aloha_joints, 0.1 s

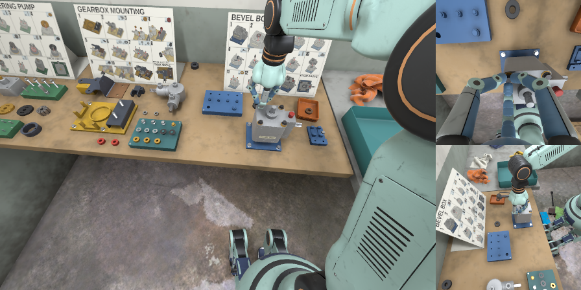R joints -8 13 89 -1 67 137, 477 64 147, 0 0 -100, -63 -78 0, 8, tips 0 -12 147, 11 6 146, -10 6 147. Torso joints 175. Camera 48 210 560, 53 0 -85, 0 -100 0
[-0.136, 0.226, 1.555, -0.026, 1.173, 2.393, 0.06, 0.000, -0.012, 0.147, 0.011, 0.006, 0.146, -0.010, 0.006, 0.147, 0.175]

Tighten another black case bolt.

[-0.137, 0.222, 1.555, -0.026, 1.173, 1.920, 0.10, 0.000, -0.015, 0.147, 0.014, 0.007, 0.146, -0.013, 0.008, 0.146, 0.175]
